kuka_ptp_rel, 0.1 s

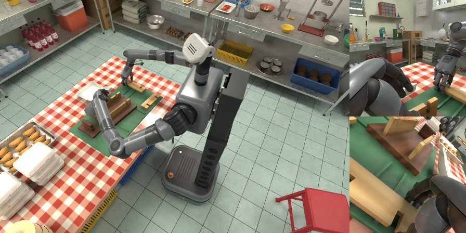R joints 58 37 -48 38 104 -72 -83, 672 -261 790, 1 1 -100, 16 99 2, 50, tips 16 13 124, 27 80 125, 6 79 124, -13 40 63. L joints 48 44 -49 85 107 -34 -4, 649 13 910, -15 -67 -73, -82 50 -29, 34, tips 16 -22 123, 26 -72 124, 6 -72 125, -15 -72 121. Torso joints 638. Base. Camera -90 713 1920, 21 -57 -80, -93 -38 2

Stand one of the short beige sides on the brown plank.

R: PTP_REL {A1 0.26, A2 1.73, A3 -2.07, A4 2.50, A5 1.94, A6 0.69, A7 1.24}
R: GRIP(35.2)
R: SET_ring({ring_x 0.0, ring_y 0.0, ring_z -0.9})
L: PTP_REL {A1 -1.23, A2 0.07, A3 1.54, A4 1.57, A5 1.08, A6 -0.39, A7 -4.56}
